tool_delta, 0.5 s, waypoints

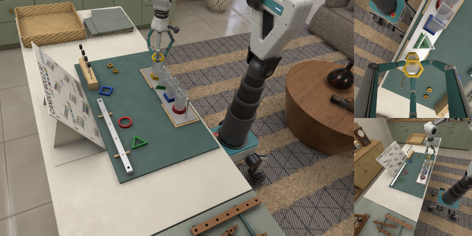R -12 740 1082, -1 100 -1, -89 -1 -45, 49, tips 0 -30 199, 26 15 199, -28 16 199. Base. Camera 1664, 7 73 68, 99 -10 0

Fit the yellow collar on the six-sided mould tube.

R498498502501500500486t500516496i479487494m522488493 B500500500
